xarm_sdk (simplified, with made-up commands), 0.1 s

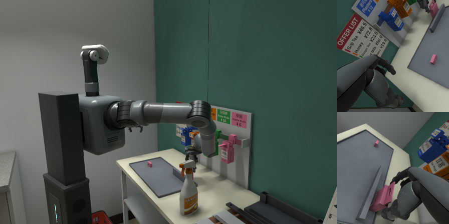R 513 -235 97, 0 1 -100, 54 84 1, 40, tips 17 8 124, 27 84 125, 6 44 74, -13 40 67. L 542 278 230, 13 12 -98, -70 71 0, 37, tips 16 -9 124, 27 -82 125, 6 -44 75, -13 -40 67. Base. Camera -526 -975 667, 74 65 -18, 66 -75 -2
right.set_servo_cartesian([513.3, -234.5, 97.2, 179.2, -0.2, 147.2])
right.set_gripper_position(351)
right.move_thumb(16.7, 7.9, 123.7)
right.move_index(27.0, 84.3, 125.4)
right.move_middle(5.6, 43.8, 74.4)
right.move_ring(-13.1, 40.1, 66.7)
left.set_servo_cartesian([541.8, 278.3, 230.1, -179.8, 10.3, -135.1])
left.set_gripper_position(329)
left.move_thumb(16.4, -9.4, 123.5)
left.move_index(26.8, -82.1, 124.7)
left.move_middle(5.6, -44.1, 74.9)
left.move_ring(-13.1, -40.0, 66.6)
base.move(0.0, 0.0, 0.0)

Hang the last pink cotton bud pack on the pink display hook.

right.set_servo_cartesian([513.4, -234.5, 93.0, 179.2, -0.2, 147.2])
right.set_gripper_position(226)
right.move_thumb(16.7, 17.9, 123.7)
right.move_index(25.9, 74.3, 125.4)
right.move_middle(5.6, 43.8, 74.5)
right.move_ring(-13.3, 40.0, 65.9)
left.set_servo_cartesian([541.8, 278.5, 230.3, -179.8, 10.3, -135.1])
left.set_gripper_position(334)
left.move_thumb(16.3, -9.6, 123.5)
left.move_index(26.9, -81.5, 124.6)
left.move_middle(5.6, -44.2, 75.0)
left.move_ring(-13.1, -40.0, 66.7)
